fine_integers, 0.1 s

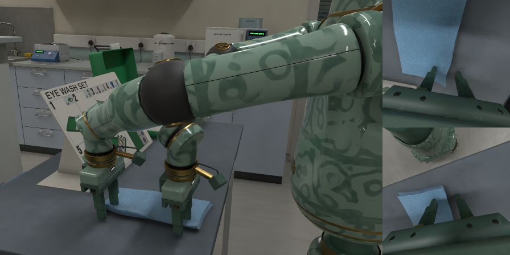R 381 109 840, -1 -11 -99, 10 99 -11, 44. L 565 96 840, -2 -10 -99, 9 99 -10, 44. Base. Camera 243 708 1249, 20 -93 -30, -98 -22 3
38095,10896,84029,-1583,-31240,1780,4399,56521,9640,84029,-1371,-31229,1625,4450,0,0,0

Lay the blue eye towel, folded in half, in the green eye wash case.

38141,10906,83881,-1583,-31241,1779,4399,56482,9598,83771,-1372,-31227,1623,4448,-4,3,0
